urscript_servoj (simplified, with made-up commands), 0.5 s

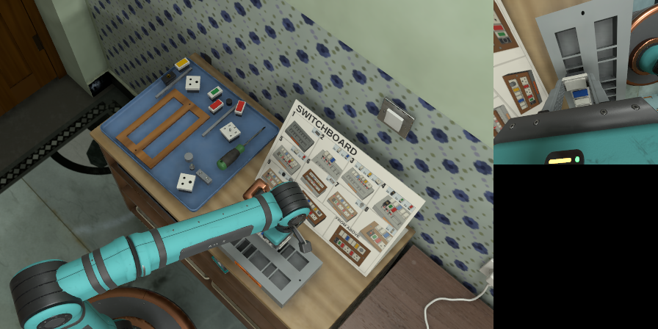R joints 30 -6 108 0 78 -110, 523 -265 93, 0 0 -100, -99 16 0, 44. Camera 33 -493 1500, 39 27 -88, 58 -82 0
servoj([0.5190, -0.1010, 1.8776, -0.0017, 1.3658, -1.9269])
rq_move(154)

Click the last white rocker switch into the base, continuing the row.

servoj([0.5234, -0.0956, 1.9215, 0.0111, 1.3166, -1.9345])
rq_move(177)
